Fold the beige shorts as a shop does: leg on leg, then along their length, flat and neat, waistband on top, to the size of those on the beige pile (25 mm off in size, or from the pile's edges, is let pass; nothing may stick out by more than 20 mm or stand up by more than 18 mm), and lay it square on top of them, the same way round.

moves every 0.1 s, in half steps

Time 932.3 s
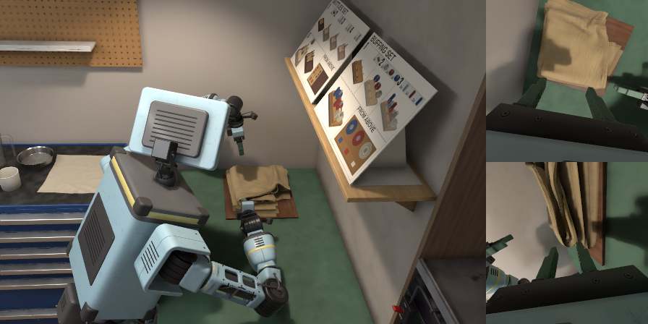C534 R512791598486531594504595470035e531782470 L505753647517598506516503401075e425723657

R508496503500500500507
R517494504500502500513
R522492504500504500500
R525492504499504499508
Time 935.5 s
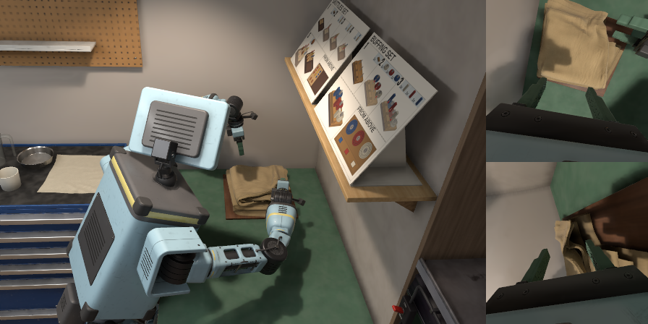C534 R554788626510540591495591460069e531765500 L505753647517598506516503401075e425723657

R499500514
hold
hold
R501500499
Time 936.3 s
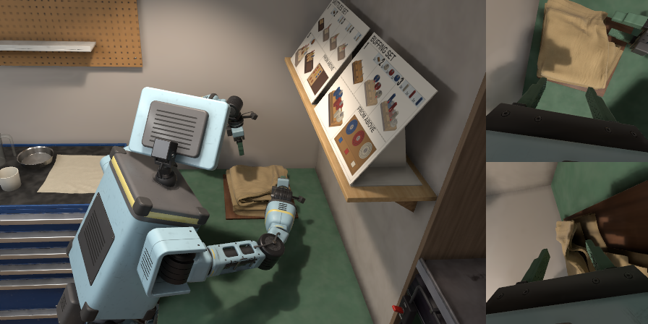C534 R555788629510540591495591460069e530765504 L505753647517598506516503401075e425723657

R502502523
R503502524
R503502527
R503502527
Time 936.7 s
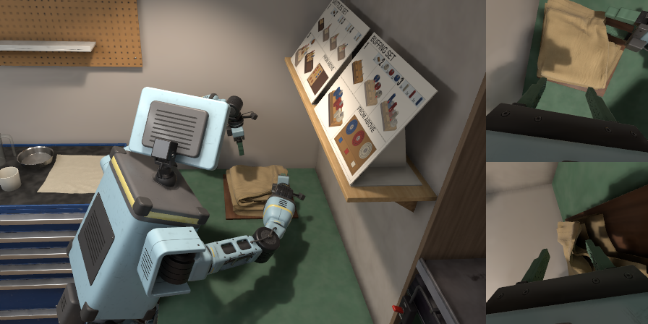C534 R555788635510540591495591460069e526764511 L505753647517598506516503401075e425723657

R500502527
R499502525
R499502523
R499502520
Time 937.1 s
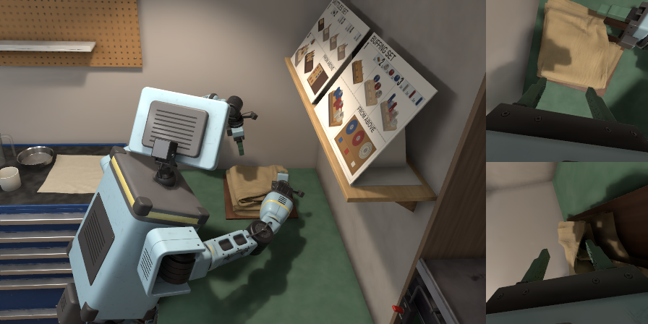C534 R555789640510541591495591460069e521763518 L505753647517598506516503401075e425723657

R498502515
R494498508
R493496501
R490492498501500499500
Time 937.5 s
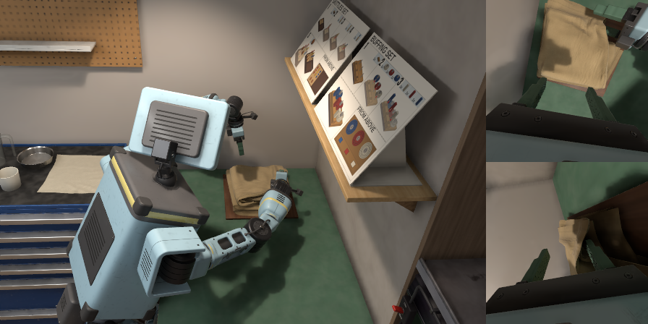C534 R554788642510540591495591460069e519762520 L505753647517598506516503401075e425723657

R487490498
R483492496503498500500
R480494496503496500500
R480494496503496500500
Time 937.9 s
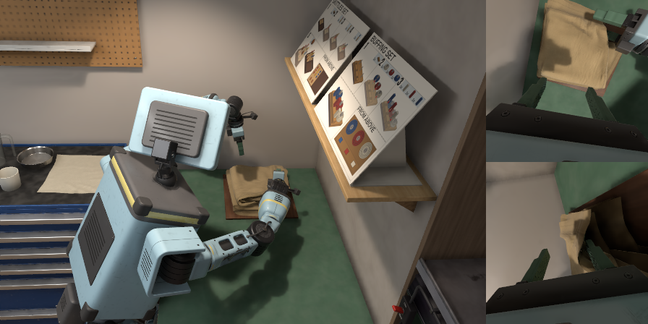C534 R550787641509539592496592461069e522763517 L505753647517598506516503401075e425723657

R479494495503496500500e513498485
R478496493503494500500
R479496492503494500500
R479498495503496500500
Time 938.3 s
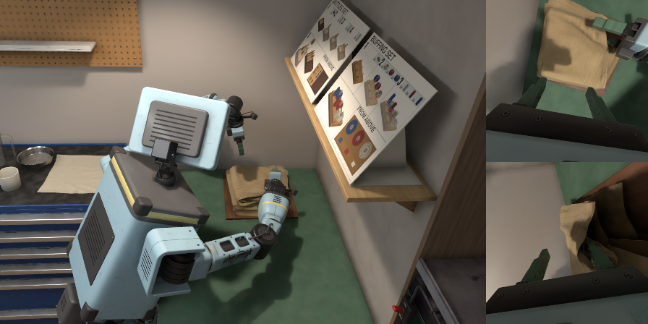C534 R545785640505536593498593464069e524763514 L505753647517598506516503401075e425723657

R482498495504496499500
R485498495503494500500
R487500495503496500500
R492500497
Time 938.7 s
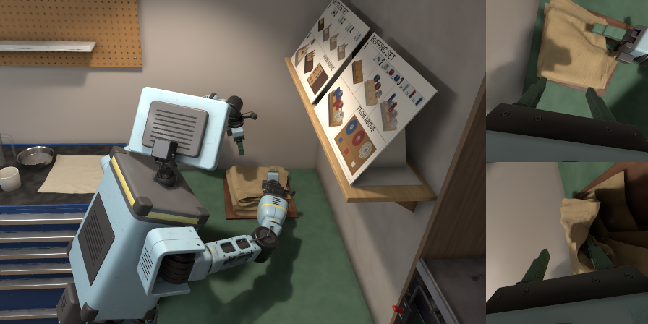C534 R543785639503534594499594466069e525764512 L505753647517598506516503401075e425723657

hold
hold
hold
L501500501500500500533
R501498501 L508504506
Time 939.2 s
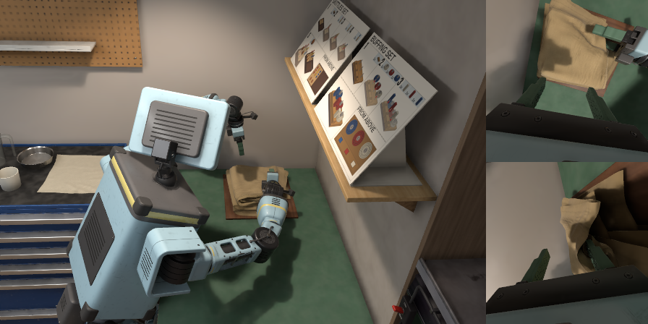C534 R542785639503534594499594466069e525765511 L506753647517598506516503401085e425723657

R504498502 L517508509500500497500
R506498500 L522510512502500496500
R507498502500500500496 L525512513502500496500
R507496502 L528514515500500494500
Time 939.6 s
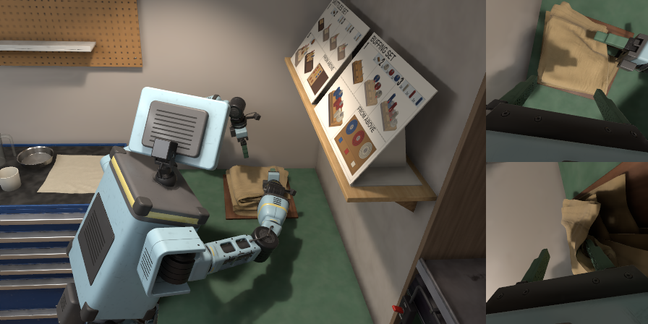C534 R544785639503534594499594466065e525764512 L511756650520598506516503401108e427724657

R507496502500502500500 L530516518500500494500
R510498502 L532516520500500494500
R510500502 L535516517502500493500
R510500502 L536518519502500493500e514502495
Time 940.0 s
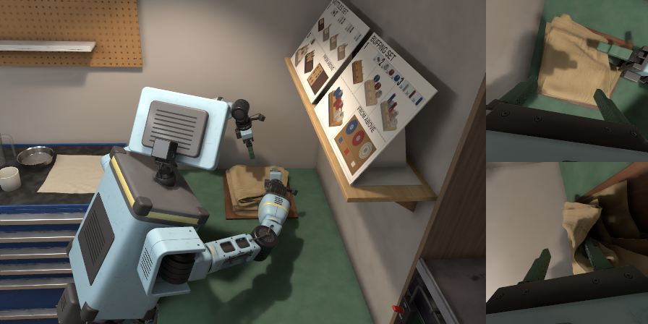C534 R546784639504534594499594466065e525764513 L518760654524597507517503401108e431726656

R510500502500502500495 L537520520502500493500
R511500501 L539522522502500493500
R511502501500502500500 L540524520502500493500
R511502501 L539526519502500493500
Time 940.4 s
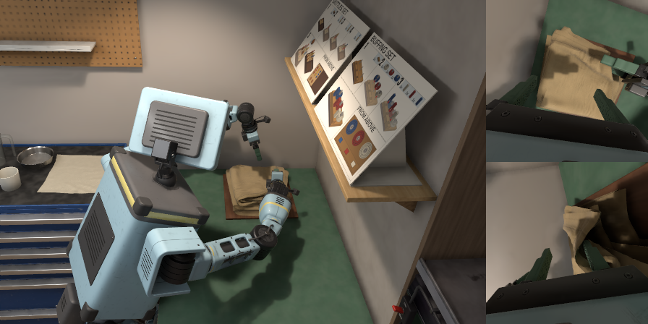C534 R548784640505534594498594466060e524764513 L525764658528596508517503401108e435728654

R508500500 L539528519502500493500
R508502500500502500500 L537528517502500493500
R508502500 L538530515502500493500
R507502502 L536532516500500492500
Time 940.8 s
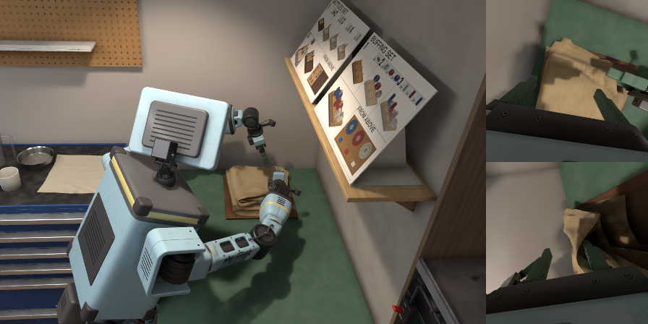C534 R550785640506534594498594466060e523764514 L534771662533594509517503402108e440731652

R506502500 L535534514500500492500
L533532513502500493500
L533532510502500493500
L531532507502500493500
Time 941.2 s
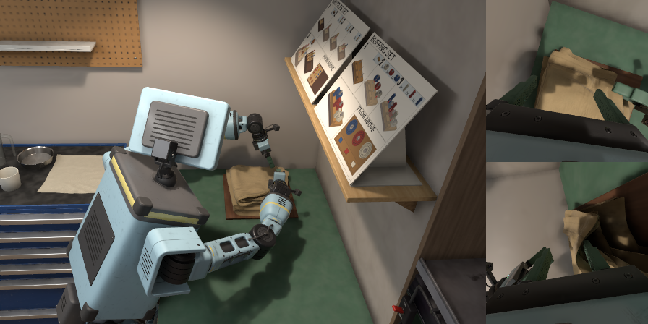C534 R550785640506534594498594466060e523764515 L542779665538592510517503402108e445736650

L526532508502500493500e517510492
L526530508500500494500
L524528508500500494500
L524526505
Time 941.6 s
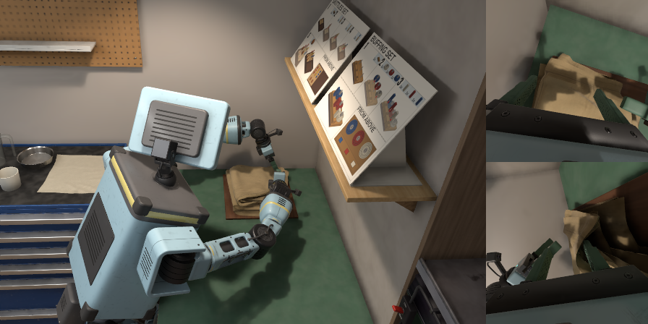C534 R550785640506534594498594466060e523764515 L547785667542590510517503402108e448739648

L521522505502500496500
L517520504502500496500
L514518506502500496500
L508510503
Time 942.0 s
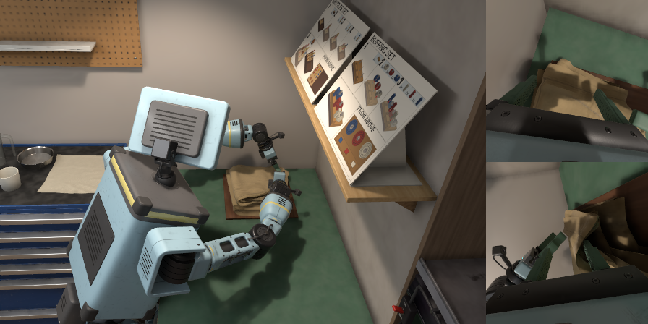C534 R550785640506534594498594466060e523764515 L551789668544589511518503402108e451741646

L503504500
hold
hold
L503514500
L506526497
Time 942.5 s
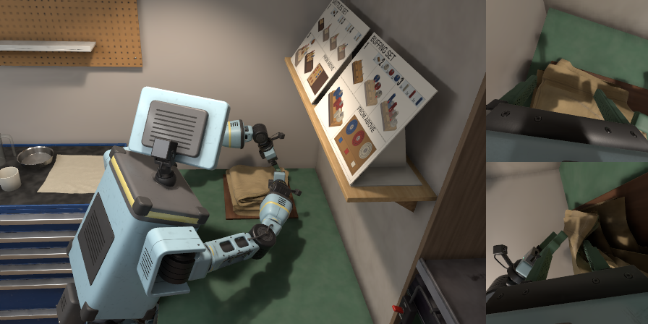C534 R550785640506534594498594466060e523764515 L551790668544589511518504402108e452742646

L507532496
L506530497
L503526497
L501516499
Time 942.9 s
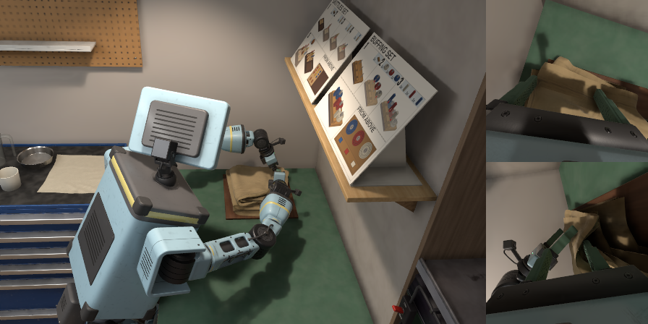C534 R550785640506534594498594466060e523764515 L552797667544589511518504402108e453745645

L501508499
hold
hold
hold
L500504500
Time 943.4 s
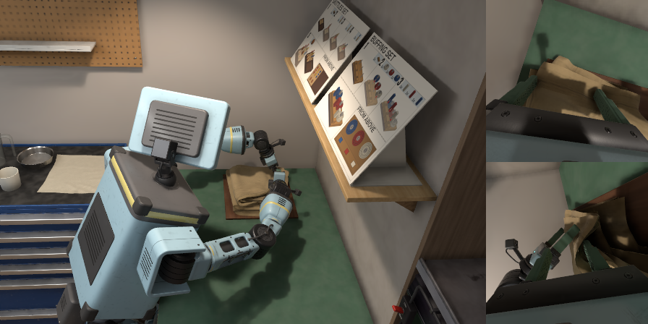C534 R550785640506534594498594466060e523764515 L552798667544589511518504402108e453746644

L500506500
L500508500
L503508500
hold
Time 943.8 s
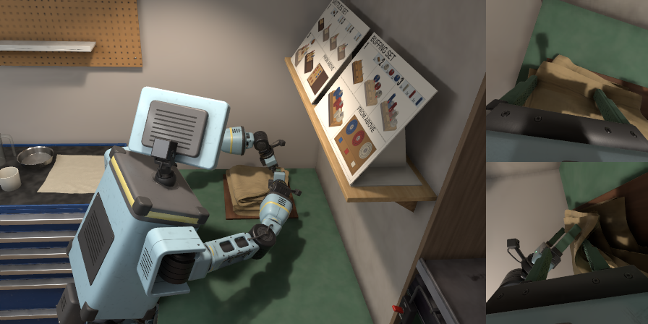C534 R550785640506534594498594466060e523764515 L552799667544589511518503402108e453746644

L501504499500500500500
L500504500
hold
hold
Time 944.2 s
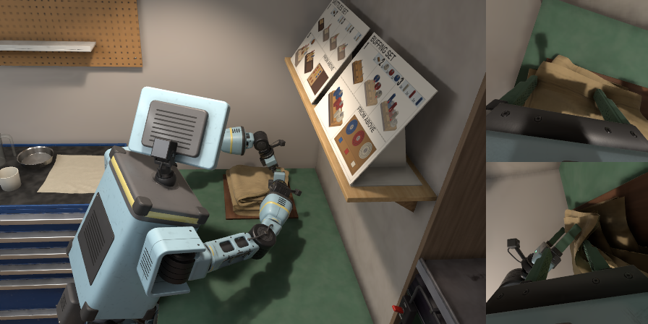C534 R550785640506534594498594466060e523764515 L552799667545589510517503402108e453747644

R496498501
R491498502500498500500
R488498505501496501500
R487498504501496501500
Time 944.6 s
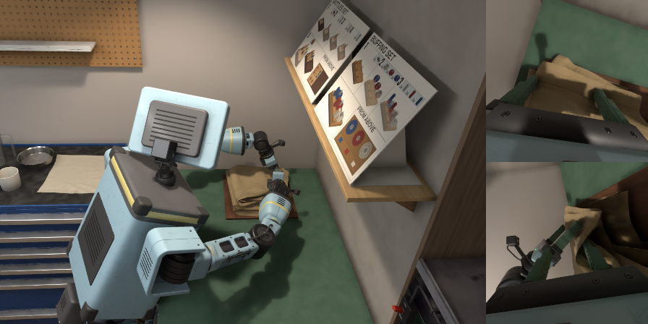C534 R548784640504533594498594467060e523764515 L552799667545589510517503402108e453747644

R483498502501494499500
R482498501501494499500
R480500499501494501500
R479500498501494501500
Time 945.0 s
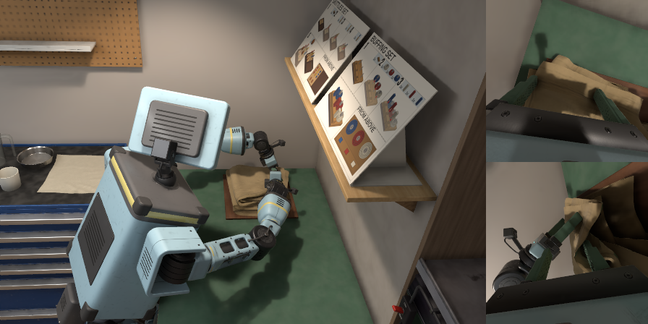C534 R544784640500532595500595468060e523765514 L552799667545589510517503402108e453747644

R479500498503494500500
R476500497
R478500496501496501500
R478498496501494501500
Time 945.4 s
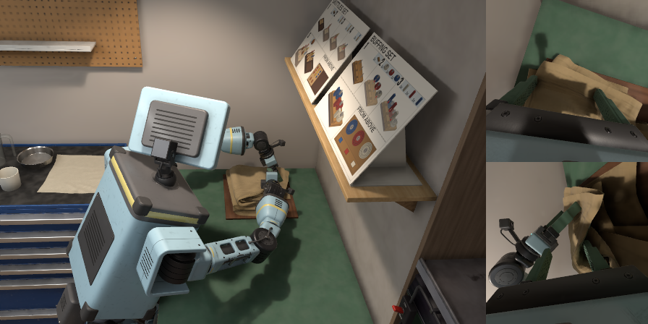C534 R539784640497531595501595469060e524766512 L552799667545589510517503402108e453747644

R478500496503494500500
R478500496501494499500
R479500495500496500500
R482502492501496501500
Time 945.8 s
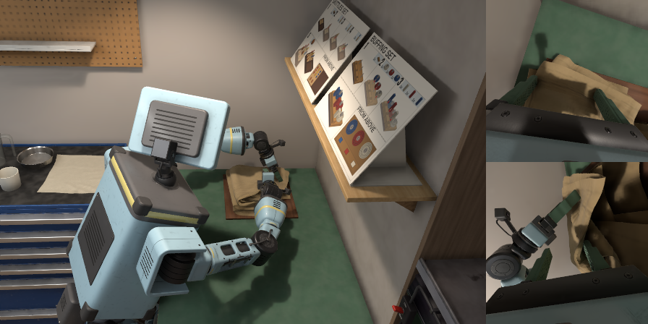C534 R535784639494530595502595470060e524767510 L552799667545589510517503402108e453747644

R485502492
R486502494500496500500
R487500495
R487502495501498501500
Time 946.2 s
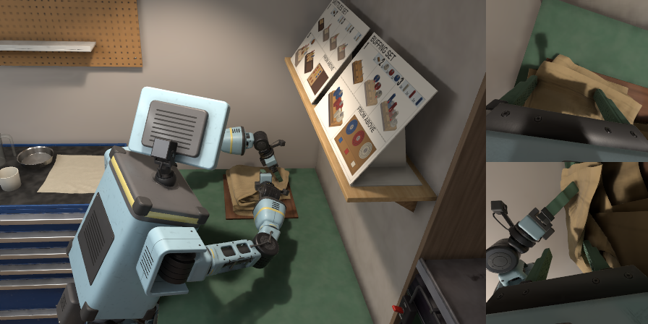C534 R532784637491530595503596471060e525768509 L552799667545589510517503402108e453747644

hold
hold
hold
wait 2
R496500498
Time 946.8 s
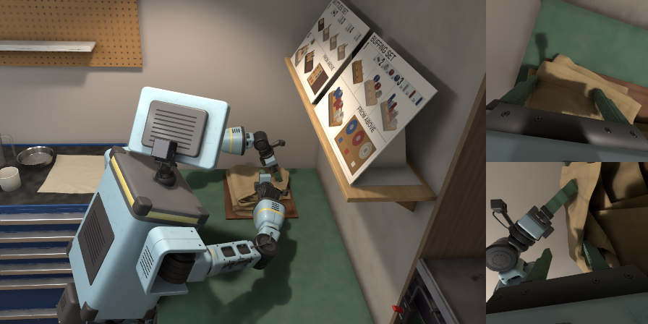C534 R531784637491529595503596471060e525769508 L552799667545589510517503402108e453747644

R492500497
R489502497
R487502495
R485502495500498500500
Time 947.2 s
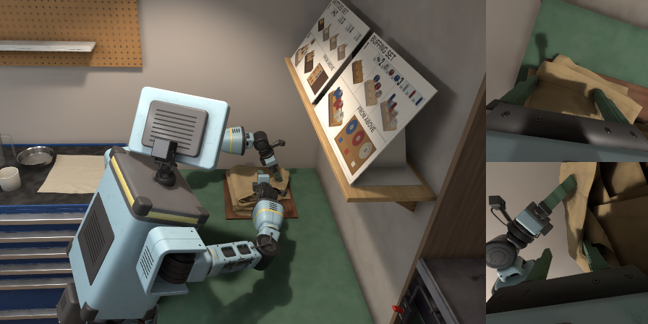C534 R529784636491529595503596471060e526769507 L552799667545589510517503402108e453747644

R485502495
R485502495
R483502494499498501500
R482504492
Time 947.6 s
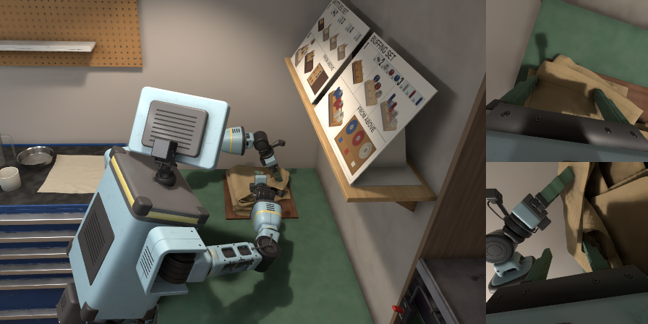C534 R526784635490529595503596471060e527770506 L552799667545589510517503402108e453747644

R483504494500498500500
R482506495500498500500
R480510493499496501500
R480512493497496500500
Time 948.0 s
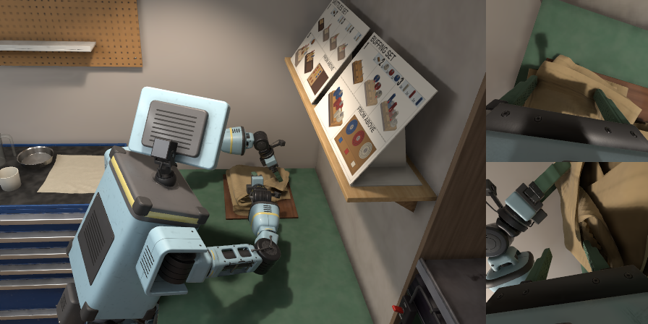C534 R522785634489529595503596471060e527771504 L552799667545589510517503402108e453747644

R482512492497496500500
R479512492
R479510492499496501500
R479508495
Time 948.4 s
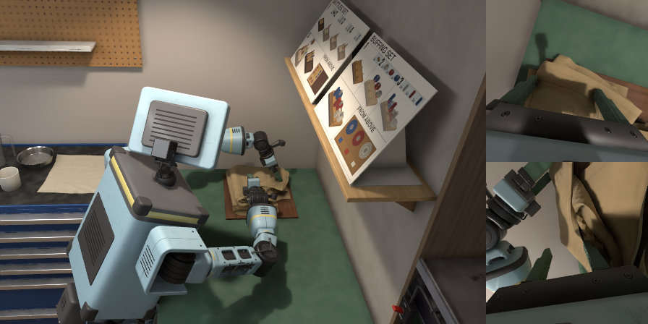C534 R518787632486530594504595470060e527773503 L552799667545589510517503402108e453747644

R480506493e503502497
R486506496497498500500e503498497
R496504498e503498500
L501504501
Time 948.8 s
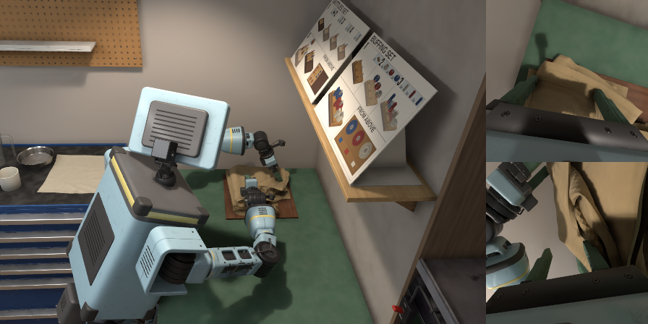C534 R515788632486531594505595470060e527773503 L552799667545589510517503402108e453747644

hold
hold
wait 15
R501494499 L499494501
R501484499 L496482501500500503500e499482501
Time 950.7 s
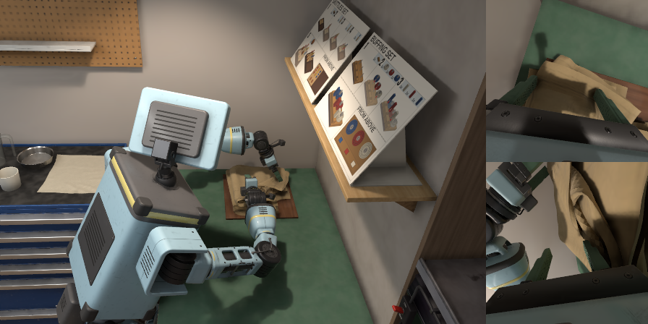C534 R515787632485531594505595469060e527773503 L552798667544589510517503402108e453747645

R503478497 L493474501
R503474497501498501500 L492468500501500504500
R504476496 L489466499500500506500
R503480494500500500500 L487464498500500506500
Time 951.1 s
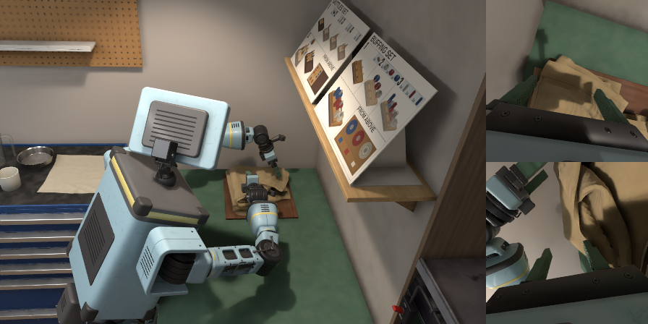C534 R516782631484531594505595470060e528770502 L550791667541590510517503401108e453742645

R505486490 L483462499500500506500
R506490489 L480460496497500506500
R508494482500502500500 L475460493497500506500
R510496475 L471462492498500507500
